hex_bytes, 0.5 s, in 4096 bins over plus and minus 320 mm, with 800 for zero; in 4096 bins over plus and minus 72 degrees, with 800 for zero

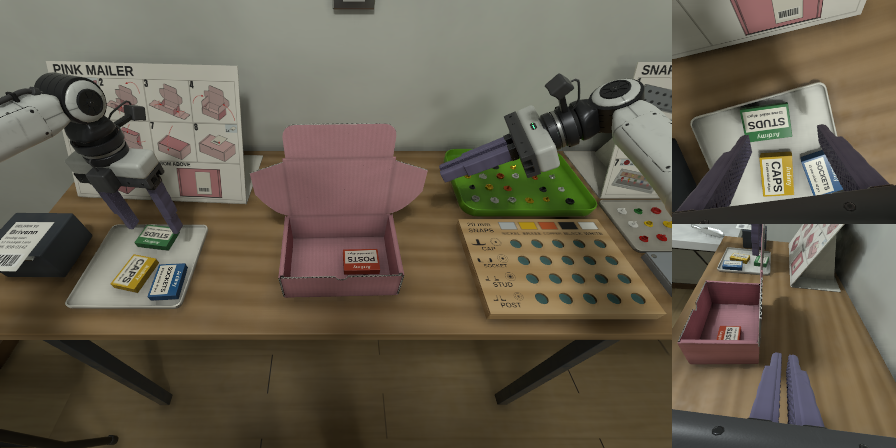R 216 394 479, -81 58 11, 14 1 99, 8. L -364 475 418, 1 100 -1, 99 -1 -13, 84. Base. Head 0 49. Camera 1349, 0 75 66, 100 0 0

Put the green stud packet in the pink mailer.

800800800800800800EDF83476F827800801813580800800800800800
